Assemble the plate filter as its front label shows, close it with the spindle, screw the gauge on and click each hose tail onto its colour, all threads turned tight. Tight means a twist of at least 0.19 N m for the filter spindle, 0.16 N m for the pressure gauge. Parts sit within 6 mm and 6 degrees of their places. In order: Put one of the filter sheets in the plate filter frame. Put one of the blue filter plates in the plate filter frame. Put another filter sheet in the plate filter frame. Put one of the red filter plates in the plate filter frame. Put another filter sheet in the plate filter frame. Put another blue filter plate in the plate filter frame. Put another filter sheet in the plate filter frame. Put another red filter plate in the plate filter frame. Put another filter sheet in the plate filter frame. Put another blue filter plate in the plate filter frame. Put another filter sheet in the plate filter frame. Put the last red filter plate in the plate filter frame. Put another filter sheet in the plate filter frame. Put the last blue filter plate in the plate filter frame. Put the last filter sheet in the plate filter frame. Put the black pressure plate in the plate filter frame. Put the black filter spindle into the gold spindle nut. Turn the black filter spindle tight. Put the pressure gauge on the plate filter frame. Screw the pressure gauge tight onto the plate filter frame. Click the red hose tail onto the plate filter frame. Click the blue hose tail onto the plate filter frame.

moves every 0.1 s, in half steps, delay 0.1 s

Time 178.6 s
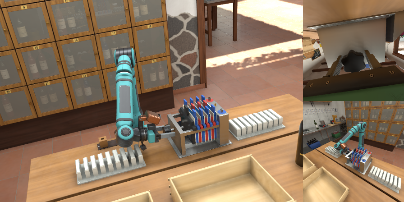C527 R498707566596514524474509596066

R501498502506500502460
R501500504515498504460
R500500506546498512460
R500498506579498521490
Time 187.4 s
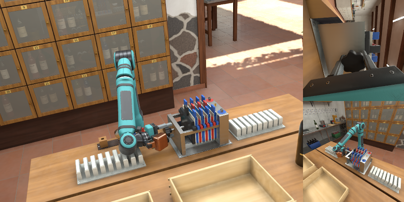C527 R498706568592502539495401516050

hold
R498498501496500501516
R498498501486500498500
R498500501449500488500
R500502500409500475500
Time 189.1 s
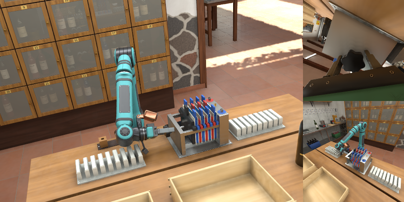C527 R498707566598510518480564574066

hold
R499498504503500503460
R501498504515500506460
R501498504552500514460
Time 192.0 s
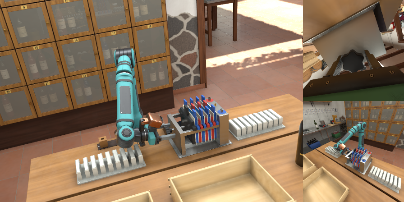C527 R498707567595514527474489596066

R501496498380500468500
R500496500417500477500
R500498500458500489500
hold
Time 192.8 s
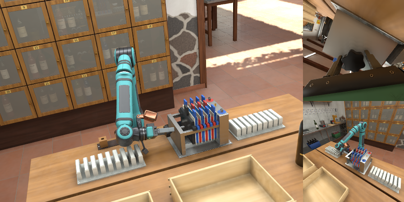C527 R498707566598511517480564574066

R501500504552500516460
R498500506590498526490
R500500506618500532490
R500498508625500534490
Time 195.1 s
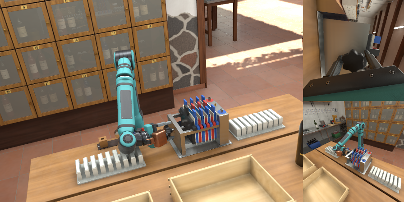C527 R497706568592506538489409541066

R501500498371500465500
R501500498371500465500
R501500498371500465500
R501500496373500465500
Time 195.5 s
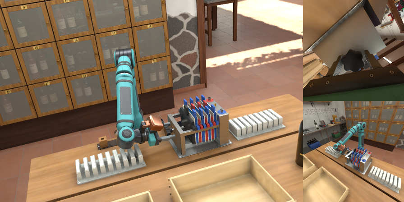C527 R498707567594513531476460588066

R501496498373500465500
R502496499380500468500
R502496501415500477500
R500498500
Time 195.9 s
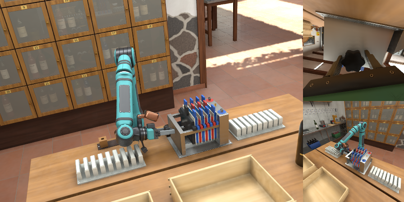C527 R498707567597512519477548585066

hold
hold
hold
R501498502504500501460
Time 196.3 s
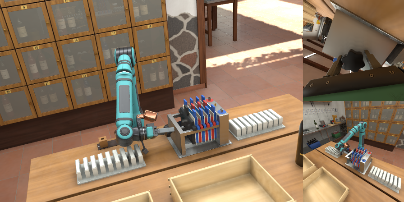C527 R498707566598511517480564574066

R501498502514500504460
R501498504550500514460
R500500506591500524490
R500500506617500534490
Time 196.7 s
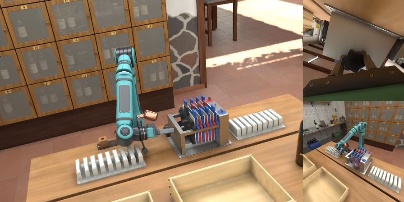C527 R498707566597512519477549584050

R500498506627500536490
R500498506629500535500
R500498506627500535500
R500496506627500535500
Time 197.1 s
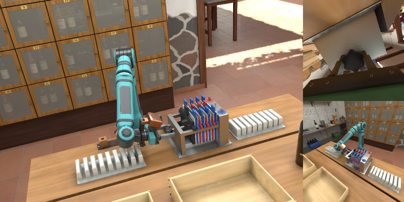C527 R498707567595513530475471592050

R500496506627500535500
R500494506629500535500
R500494506622500533500
R501496504583500522500
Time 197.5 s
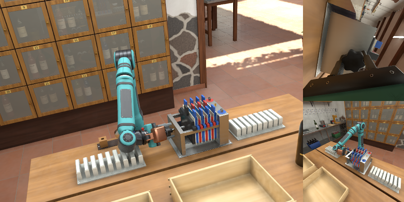C527 R498707568592507537486415551050

R501496504541500511500
hold
hold
hold
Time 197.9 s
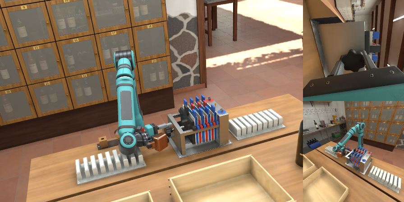C527 R498706568592502539496401516050

R499498504494500498516
R498498501485500496500
R498500501448500486500
R498500499409500476500
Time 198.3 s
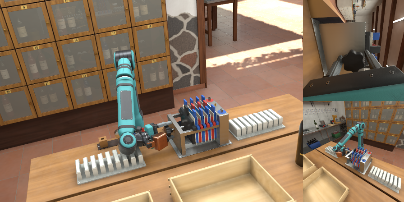C527 R498706568592503539494402521066

R500500500380500468500
R500500500373500465500
R501502498373500466500
R501500498373500466500
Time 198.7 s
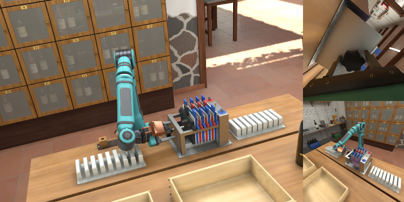C527 R498707567593511534479442579066

R501500498373500465500
R501498498371500465500
R501498498371500465500
R502496499378500467500
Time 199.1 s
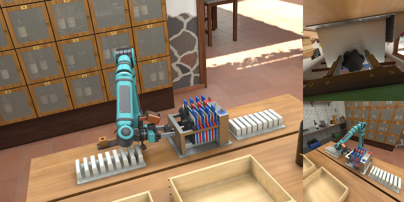C527 R498707567596514524474510596066

R502496499417500478500
R500498500459500489500
R499498502
hold
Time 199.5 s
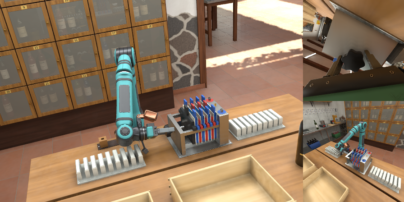C527 R498707566598510517480564575066

R501498502499498502500
hold
hold
R499498502504500501460
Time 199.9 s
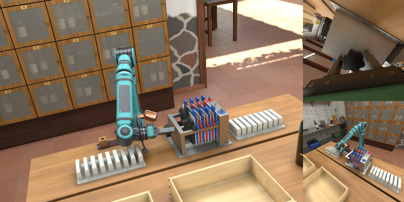C527 R498707566598511518479564574066

R499498502514502502460
R499498504551502512460
R499498504591502523490
R498498506617502533490
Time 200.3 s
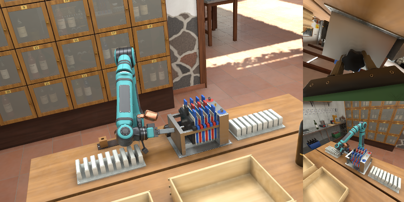C527 R498707566597512520477549584050

R498498506627502536490
R498498506627502536500
R498496506627502535500
R498496506627502535500
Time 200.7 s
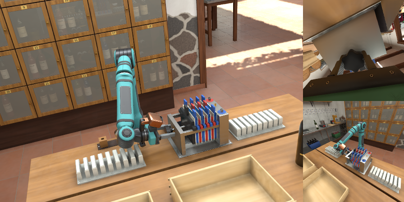C527 R498707567595514529474481595050

R498496506627500536500
R499496504627500536500
R499494504621500534500
R499496504585500524500
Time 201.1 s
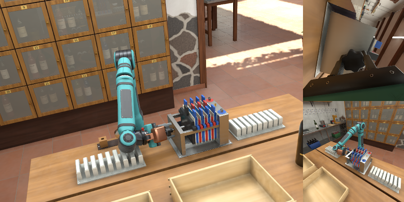C527 R498706568592505538488410543050

R499496504542500514500
hold
hold
hold
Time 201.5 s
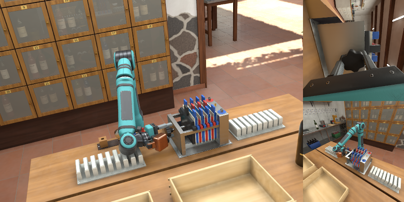C527 R498706568592502539495401516050

R497498501494500500516
R497498501484500497500
R497500501447500488500
R498502499409500477500
R500502500380500468500
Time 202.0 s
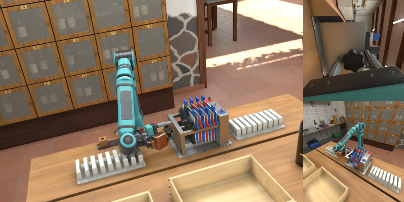C527 R498706568592503539493404526066

R500502500372500467500
R500500500373500465500
R501500498373500465500
R501498498371500465500
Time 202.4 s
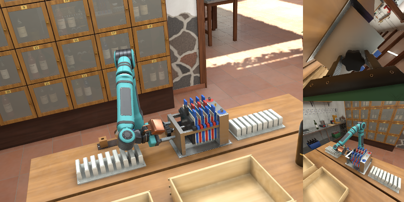C527 R498707567594512533477451584066

R501498496371500465500
R501496498371500465500
R501498498380500468500
R500498500417500478500
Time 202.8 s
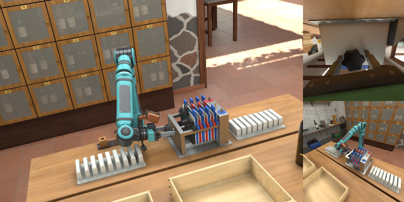C527 R498707567597513522475531592066

R500498500458500489500
hold
hold
hold
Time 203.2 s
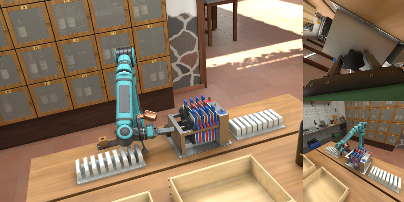C527 R498707566598510517480565574066

R501498504505500503460
R501498504515500506460
R501498504552500514460
R501498504589500524490
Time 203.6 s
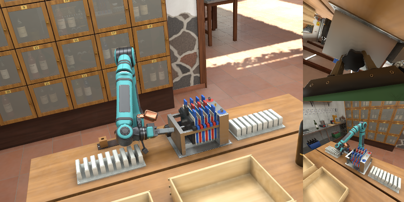C527 R498707566598512518479560577050

R500498506618500532490
R500498506627500535490
R500498506630500533500
R500496506627500535500
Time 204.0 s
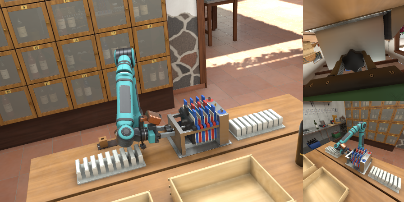C527 R498707567595514527474491596050

R500496506627500535500
R500494506627502535500
R501494504627502535500
R501494504620502533500
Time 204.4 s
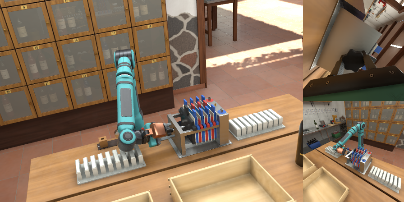C527 R498707567593510536482428567050

R499496504585500523500
R499496502
hold
hold
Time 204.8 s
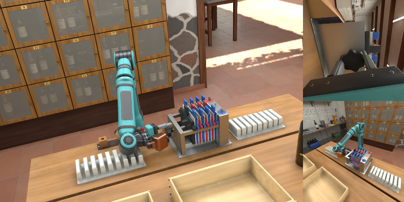C527 R498706568592502540495402517050

hold
R499498502496500499516
R498498501487500496500
R498498501449500488500
R498500499409500476500
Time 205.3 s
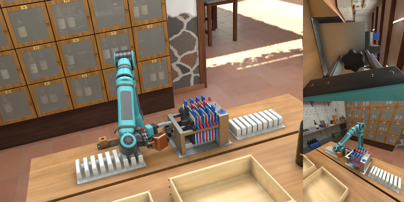C527 R498706568592503540494402521066

R500500500380500467500
R500502500373500464500
R500502500373500465500
R501500498373500465500
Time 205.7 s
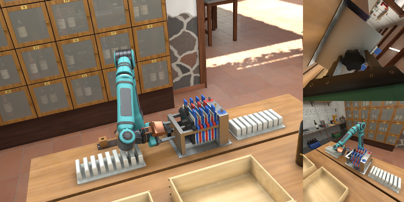C527 R498707567593511534478442578066

R501498498371500464500
R501498498371500465500
R501498498371500464500
R502496501379500467500
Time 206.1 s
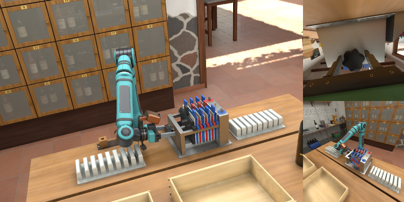C527 R498707567596514523474520594066

R502498499417500477500
R500498500459500491500
hold
R499498502498500499500
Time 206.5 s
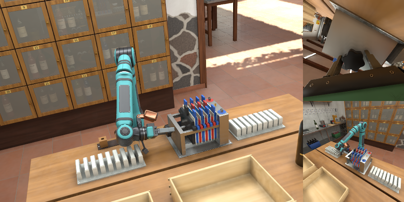C527 R498707566598511518480564574066

hold
hold
R499498502504500501460
R499498504515500504460
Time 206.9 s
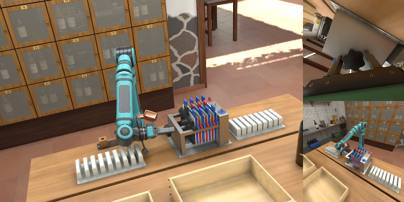C527 R498707566598511518480564574066

R499498504552500514460
R501498504591500525490
R500498506618500532490
R500498506625500534490
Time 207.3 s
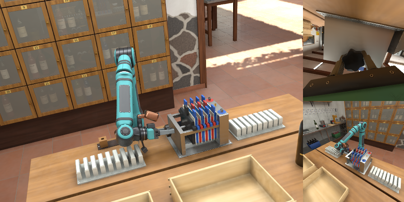C527 R498707567597513522475532592050

R500498506627500535500
R500496506627500535500
R500496506627500535500
R500496506627500535500
